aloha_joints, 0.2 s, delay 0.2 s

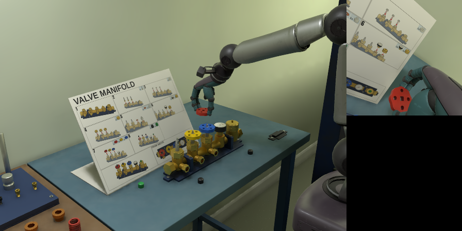R joints -11 13 -9 99 -10 33 19, 575 22 144, -1 0 -100, 99 -16 -1, 46, tips 15 15 124, 24 76 125, 7 77 125, -10 42 56, -22 42 51. Torso joints 604. Base. Camera -217 966 632, 65 -65 -38, -71 -70 -1
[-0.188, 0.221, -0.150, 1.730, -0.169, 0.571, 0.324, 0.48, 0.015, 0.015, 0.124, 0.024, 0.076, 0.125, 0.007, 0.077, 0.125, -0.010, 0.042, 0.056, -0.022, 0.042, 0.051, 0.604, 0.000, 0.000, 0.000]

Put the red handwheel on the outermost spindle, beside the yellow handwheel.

[-0.517, 0.178, -0.163, 1.701, -0.487, 0.797, 0.916, 0.33, 0.016, 0.030, 0.122, 0.024, 0.068, 0.124, 0.006, 0.070, 0.123, -0.010, 0.042, 0.056, -0.021, 0.041, 0.052, 0.604, 0.000, 0.000, 0.000]
